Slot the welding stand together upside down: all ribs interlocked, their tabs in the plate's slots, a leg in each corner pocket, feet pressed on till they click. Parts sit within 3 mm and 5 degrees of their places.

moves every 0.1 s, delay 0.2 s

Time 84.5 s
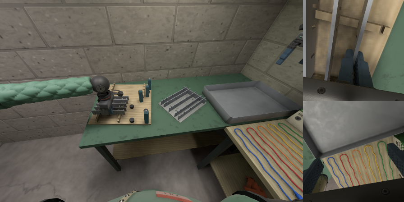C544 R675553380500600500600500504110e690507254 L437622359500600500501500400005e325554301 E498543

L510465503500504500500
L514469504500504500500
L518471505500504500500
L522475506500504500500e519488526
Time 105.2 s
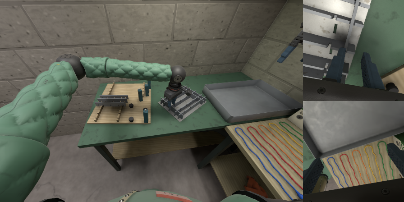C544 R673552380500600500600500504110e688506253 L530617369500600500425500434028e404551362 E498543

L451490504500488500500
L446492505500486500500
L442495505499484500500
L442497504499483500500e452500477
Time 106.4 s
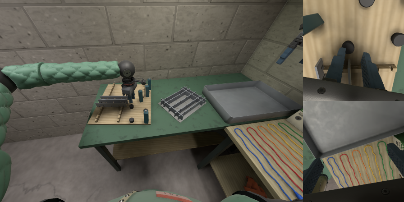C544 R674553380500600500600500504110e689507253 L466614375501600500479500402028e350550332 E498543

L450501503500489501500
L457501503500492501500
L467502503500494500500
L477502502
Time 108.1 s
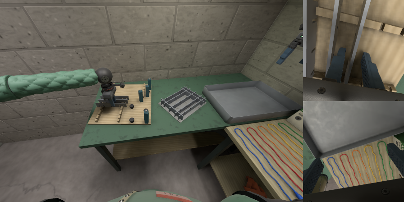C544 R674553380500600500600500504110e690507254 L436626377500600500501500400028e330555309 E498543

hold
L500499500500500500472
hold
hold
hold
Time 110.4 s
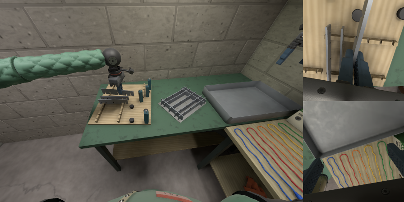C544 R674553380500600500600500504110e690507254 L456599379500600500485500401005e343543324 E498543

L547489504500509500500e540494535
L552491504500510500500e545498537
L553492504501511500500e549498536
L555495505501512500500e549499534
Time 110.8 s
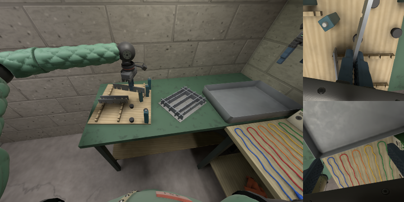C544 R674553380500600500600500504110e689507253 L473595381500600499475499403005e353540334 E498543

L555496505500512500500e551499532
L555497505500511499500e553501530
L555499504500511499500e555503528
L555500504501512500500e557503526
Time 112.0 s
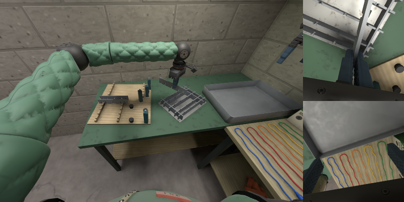C544 R673552379500600500600500504110e689506253 L544598389500600500432499427005e419541365 E498543

L538514503500506500500e544512503
L533516503501505500500e542510502
L527518502501505500500e536513501
L521519502501504499500e529516501
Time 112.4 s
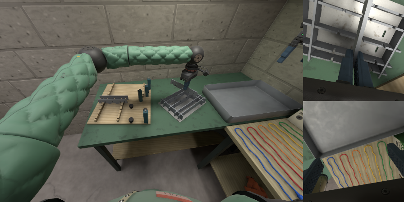C544 R673552379500600500600500504110e688505253 L559603391500600499425499434005e432543366 E498543

L514523500500503499500e523518500
L508520501500503500500
L504517500
L502510499
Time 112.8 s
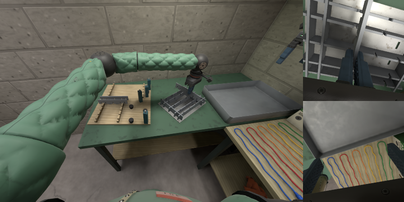C544 R673553379500600500600500504110e688506253 L567615392500600499421499438005e443550367 E498543

L500504499
L499499499501500500500
hold
hold
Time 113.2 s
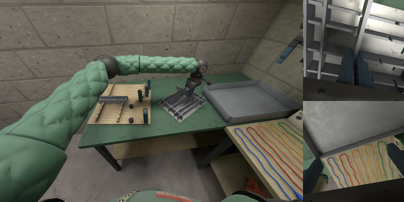C544 R673553379500600500600500504110e688506253 L568618392500600499421499439005e444552366 E498543

L498502499
L498507499
L499508499
L499507499
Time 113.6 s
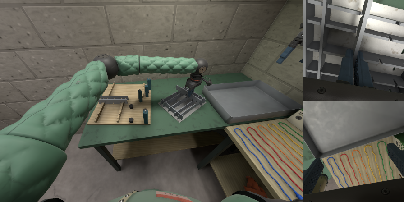C544 R673553379500600500600500504110e688506253 L568619392500600500421500439005e444553367 E498543

L499507499
L499509499
L499510499
L499512499
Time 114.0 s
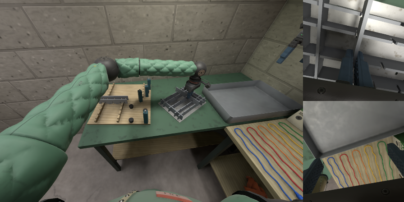C544 R673553379500600500600500504110e688506253 L568624392500600500421500439005e444555366 E498543

L499511499e508509499
L499511499e508508499
L499507499e508507499
L499504499e507507499
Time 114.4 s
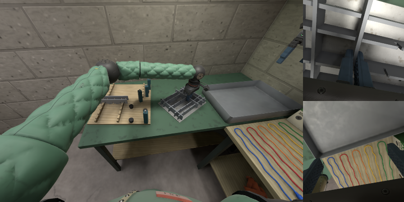C544 R673553379500600500600500504110e688506253 L568629392500600500421500439005e444558366 E498543

L499500499e506505499
Le506505499
hold
hold
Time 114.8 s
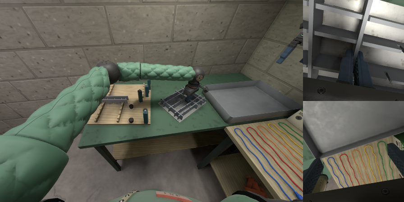C544 R673553379500600500600500504110e688507253 L568631392500600500421500439005e445560366 E498543

L499500499500500500523
hold
hold
hold
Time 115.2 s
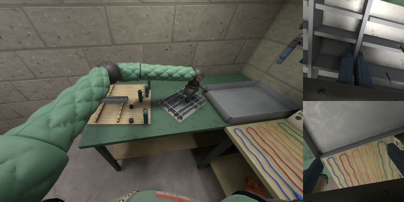C544 R673553379500600500600500504110e688507253 L568632392500600500421500439015e445560366 E498543

L499496499
L499488499
L499479499
L496475499
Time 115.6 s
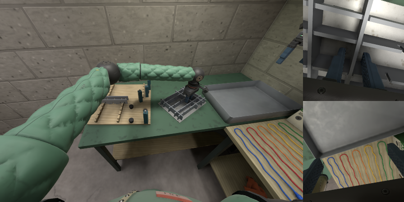C544 R673553379500600500600500504110e688507253 L568631392500600500421500439028e445559366 E498543

L492475498500499500500e500488501
L484476498500497500500
L475477498500496500500
L464478499500494500500
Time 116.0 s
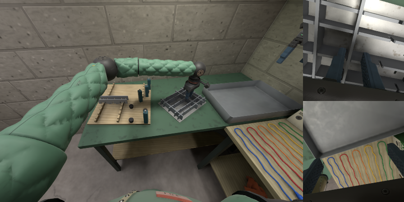C544 R673552379500600500600500504110e688506253 L566621392500600500421500438028e443554367 E498543

L456480498500493500500
L450482497500492500500e458494497
L446483497499490500500e455493495
L444483497499489500500e454491493
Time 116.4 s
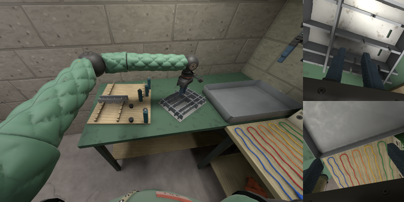C544 R673552379500600500600500504110e688506253 L551613392500600500427500432028e429549366 E498543

L443486497500489500500
L444487497500489500500
L443487498500488500500
L443489497499487501500e455495485
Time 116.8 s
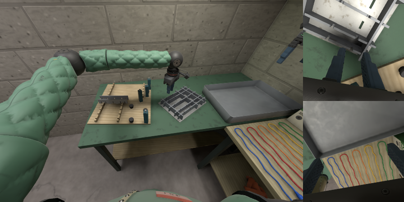C544 R673552379500600500600500504110e689506253 L526607390500600500440501420028e402545361 E498543

L441489497499487501500e453493482
L442489497500487500500
L443490497500487500500
L442491497500487500500
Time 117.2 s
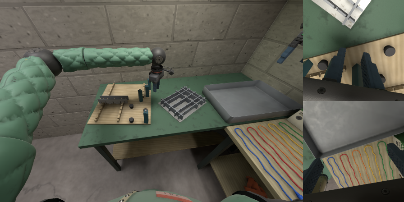C544 R674552379500600500600500504110e689506253 L506603389500600500454500411028e386543355 E498543

L442493497500488501500e457499475
L441495497500488501500e458498473
L442496497499488500500e461498472
L443499497499488500500
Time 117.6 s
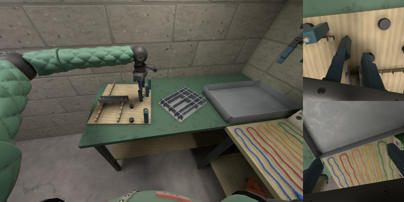C544 R674553380500600500600500504110e689507253 L482601388500600501470500405028e366543344 E498543

L446500497500489500500
L450502497500491500500
L455505498500492500500
L460508498500493501500e479505479
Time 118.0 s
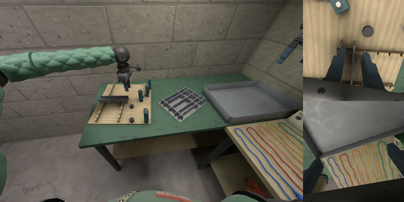C544 R674553380500600500600500504110e690507253 L460601387500600500487500401028e349543330 E498543

L464511497500494501500e482505481
L471513498500495500500e488506486
L476516498500496500500
L481519499500497500500
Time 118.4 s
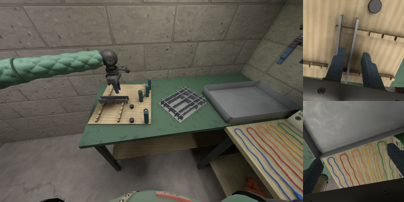C544 R674553380500600500600500504110e690507254 L444605387500600500496500400028e338545320 E498543

L487520499500497500500
L492519499
L496513499
L499505499
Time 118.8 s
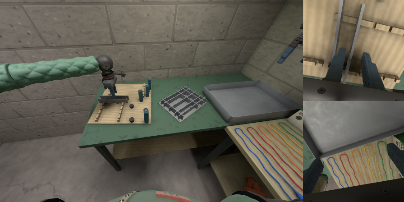C544 R674552380500600500600500504110e690507254 L437613387500600499501499400028e334548314 E498543

hold
hold
hold
L499506499
L499514499
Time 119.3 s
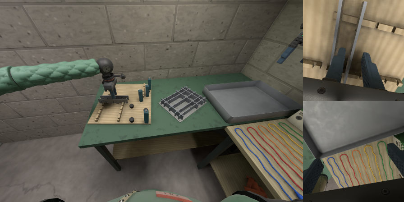C544 R674552380500600500600500504110e690507254 L437615386500600500501500400028e334550314 E498543

L499521499e504508505
L499522499e504507505
L499519499
L499515498
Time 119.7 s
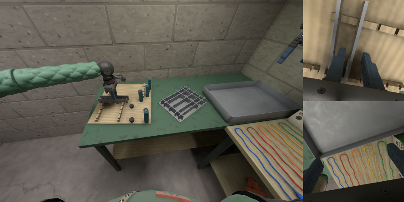C544 R674553380500600500600500504110e690507254 L437622387500600500501500400028e334552314 E498543

L500507499
hold
hold
hold
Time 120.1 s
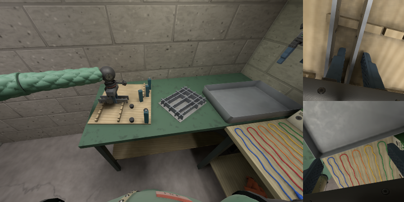C544 R674552380500600500600500504110e690507254 L437627386500600500501500400028e334554315 E498543

L499499499500500500472
hold
hold
hold
hold
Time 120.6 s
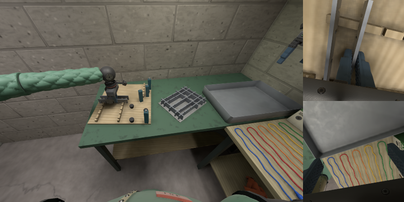C544 R674552380500600500600500504110e690507254 L437627386500600500501500400004e334554315 E498543

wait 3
L499489499
L499479499
L501472499
L505471498500502500500
L510472497500503500500
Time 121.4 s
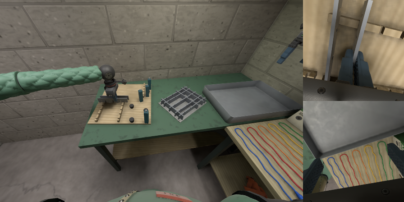C544 R674552380500600500600500504110e690507253 L437624386500600499501499400005e334553314 E498543

L515474497501504500500
L521476497500505500500e516488518
L528476496500506500500
L536477495500508500500
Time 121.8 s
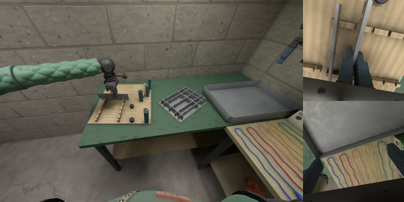C544 R674552380500600500600500504110e690507254 L442612386500600500496500400005e337548318 E498543

L540478493500509500500
L546480492500510500500
L550482492500512500500e536493534
L554483492500513500500e542490536
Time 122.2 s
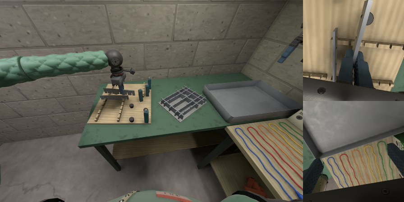C544 R674552380500600500600500504110e689506254 L455603384500600500487500401005e343544325 E498543

L554485492501514500500e545492535
L556488491501514500500e547495534
L556486491500514500500e547494532
L554488491500514500500e549495530
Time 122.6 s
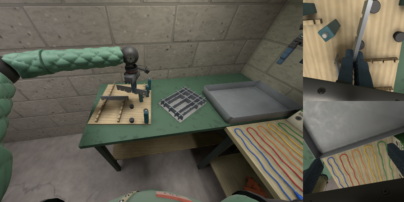C544 R674553380500600500600500504110e689507253 L480598381500600500466500406005e363540342 E498543

L555490491500515500500e551498529
L553493492500514500500e550499526
L550496492500512499500e551501523
L545498493501511499500e546503519
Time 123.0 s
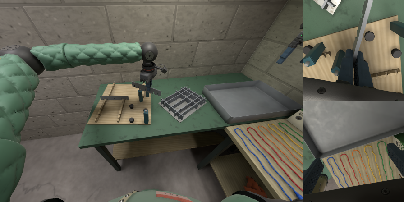C544 R674553379500600500600500504110e689507253 L503595378499600499448499415005e382538353 E498543

L543500493501510500500e544503517
L538503493500509500500e543506515
L536506494500508500500e540506513
L533509495500508500500
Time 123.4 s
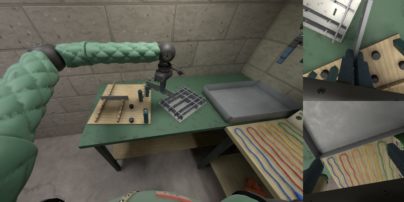C544 R674553379500600500600500504110e689507253 L519594376500600500437500423005e394538358 E498543

L529512495501507500500
L525514495501506499500
L521517496500505499500
L517520496500505500500
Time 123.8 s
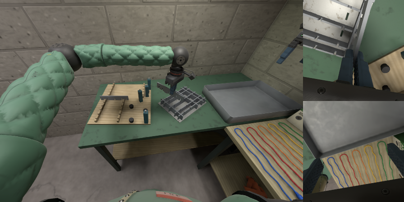C544 R673553379500600500600500504110e689507253 L535600374499600500427499431005e410542363 E498543

L513522497501505500500
L509524497501504500500e515515503
L505524498500503500500e512515503
L502518499500502500500e509511502
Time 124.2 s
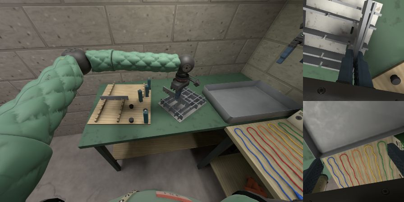C544 R673553379500600500600500504110e689507253 L542609373500600500422500437005e416548365 E498543

L500512499
L500505499
hold
hold
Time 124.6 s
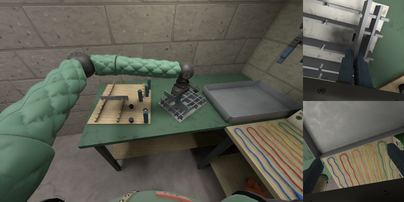C544 R673552379500600500600500504110e688506253 L543617373500600500421500439005e418550365 E498543

hold
L499502498
L499507498
L499510499
L499508500
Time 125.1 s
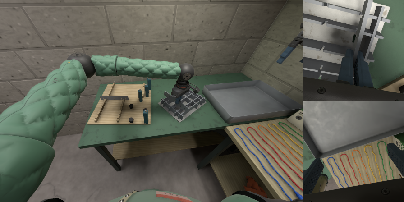C544 R673552379500600500600500504110e688506253 L544618373500600500421500439005e418551365 E498543

L499509499
L499510499
L499511499
L499510499
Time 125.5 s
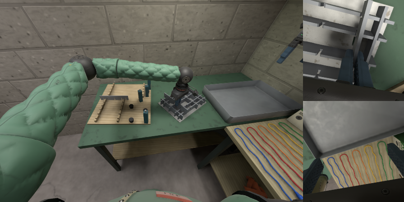C544 R673552379500600500600500504110e689506253 L544623373500600500421500439005e418554365 E498543

L500510499501500499500
L500508500502500498500
L500505500
L500502499
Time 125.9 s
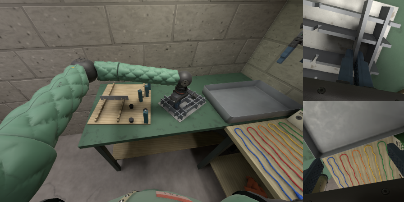C544 R673552379500600500600500504110e688506253 L544629373501600500421501439005e418558365 E498543

L499500499500500501500
L499500499498500502500
L498500498498500504500
L498500498498500504500
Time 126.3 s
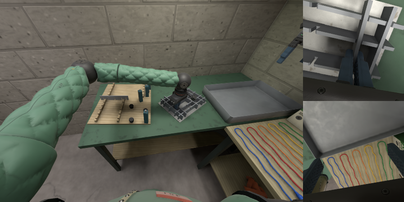C544 R673553379500600500600500504110e689506253 L544630373501600501421501439005e418558365 E498543

L498501499
L498500499500500499500
L499500499501500498500
L499499499502500498500
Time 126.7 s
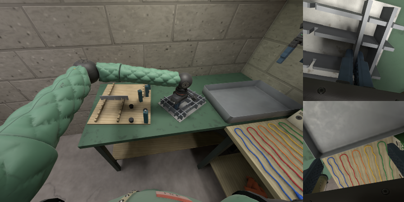C544 R673553379500600500600500504110e688506253 L543630373497600498421497439005e419558365 E498543

hold
hold
hold
L500499499500500500523
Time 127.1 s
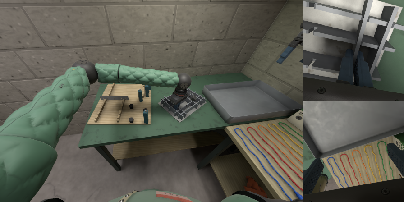C544 R673552379500600500600500504110e689506253 L544631373500600500421500439005e418559365 E498543

hold
hold
hold
L499499499
hold
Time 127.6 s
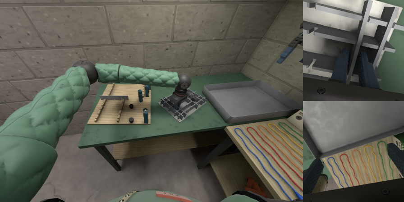C544 R673552379500600500600500504110e689506253 L544631373500600500421500439027e419559365 E498543

L499493499e506495501
L499484499e504492501
L498474500e503487501
L496471500500499500500e500488501
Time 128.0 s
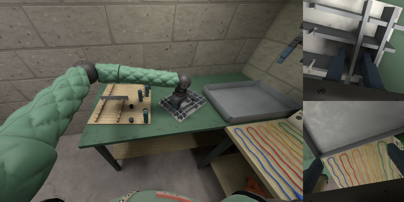C544 R673553379500600500600500504110e689506253 L544631373500600500421500439028e419558365 E498543

Re498496507 L493468501500497500500
L489471501500496500500e493490499
L484471503501495500500
L477479503500495500500
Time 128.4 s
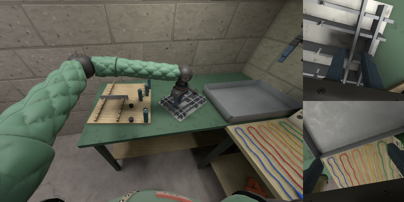C544 R673552379500600500600500504110e688505253 L542618373500600500422500437028e415549364 E498544

L473478505500494500500
L469480506500493500500
L465482506500492500500
L460484507500491500500e467493490
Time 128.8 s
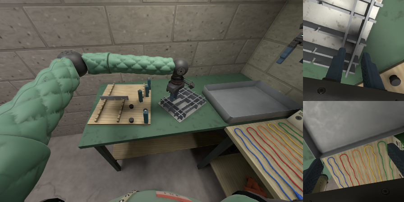C544 R673553379500600500600500504110e689507253 L534610375500600500427500432028e408547363 E498543

L455487508500490500500e464492488
L451488510500488500500
L448488511500487500500
L443493511500486501500
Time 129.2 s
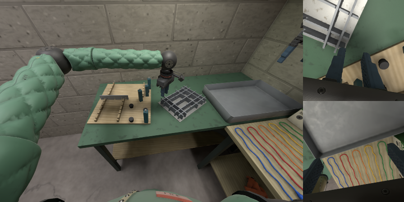C544 R674552379500600500600500504110e689506253 L518603378500600500436500423028e393542358 E498544

L443494511500486500500e458501479
L442495512500485500500e458500477
L443496512500485500500e463499477
L443498511499485501500
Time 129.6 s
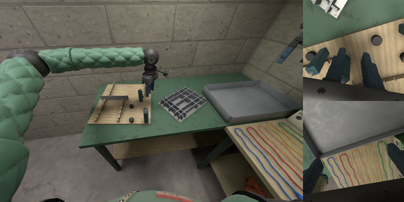C544 R674553380500600500600500504110e689507253 L493601384500600500455501411028e369542346 E498543

L444499511500486500500
L443501512500486500500
L445503511500487500500e471504476
L448505510500488500500e474504477
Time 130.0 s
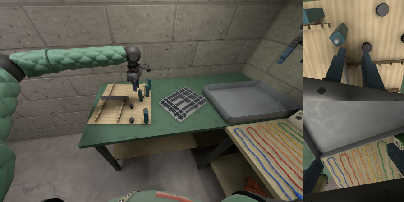C544 R674553380500600500600500504110e689507253 L470600388500600500474500403028e353543334 E498543

L453507509500490500500e479504480
L459510508500492501500
L465511507500493501500
L470514505500494500500
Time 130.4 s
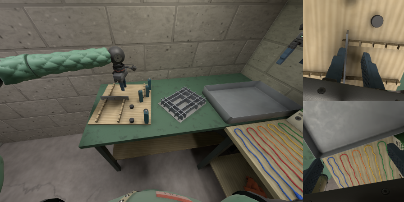C544 R674553380500600500600500504110e690507254 L450604393500600500490500400028e343544324 E498543

L477517504500495500500
L482519503501496500500
L489518501
L494514500500499500500
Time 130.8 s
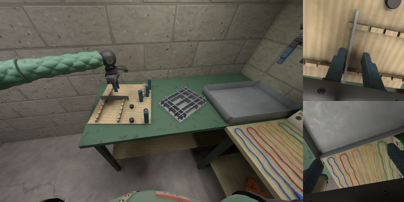C544 R674553380500600500600500504110e690507254 L440609395500600499498499400028e338547320 E498543

L497508500e504503505
Le504501505
hold
hold
